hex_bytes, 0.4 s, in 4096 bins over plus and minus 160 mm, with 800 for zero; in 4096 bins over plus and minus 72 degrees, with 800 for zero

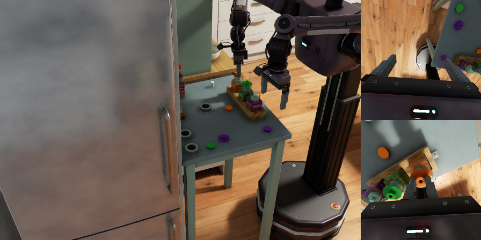R 262 1047 1767, 8 100 -1, 9 0 100, 21. L 322 864 1262, 0 100 0, -42 0 91, 110. Base. Camera 2058, -2 60 80, 100 3 0

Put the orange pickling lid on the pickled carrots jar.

7CD80281780886D7FFFFF800800800800800800000800800800
